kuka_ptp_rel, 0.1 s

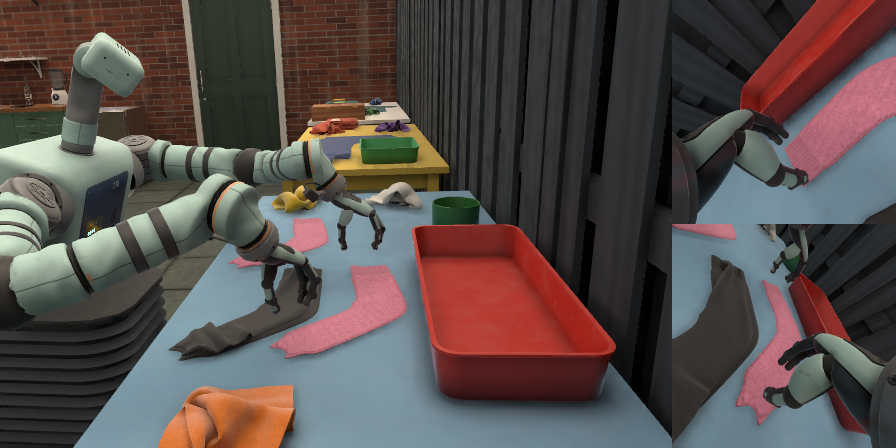R joints 59 78 -24 98 116 -82 12, 591 -313 70, -1 0 -100, 74 67 0, 37, tips 13 17 104, 17 65 105, 3 67 105. L joints 103 19 -55 60 75 -106 97, 697 -36 69, -1 0 -100, -99 -13 1, 50, tips 12 -8 105, 18 -70 105, 3 -70 105. Torso joints 107. Base. Camera 729 -1076 425, -7 96 -29, 100 6 -4

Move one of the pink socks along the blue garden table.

R: PTP_REL {A1 0.84, A2 -1.34, A3 -0.55, A4 -1.81, A5 -0.38, A6 -0.37, A7 -1.01}
R: GRIP(41.1)
R: SET_thumb({thumb_x 0.2, thumb_y -2.3, thumb_z -0.2})
R: SET_middle({middle_x 0.0, middle_y -1.2, middle_z -0.2})
L: PTP_REL {A1 0.19, A2 -0.79, A3 -0.13, A4 -2.60, A5 -1.02, A6 2.13, A7 -1.97}
L: GRIP(49.6)
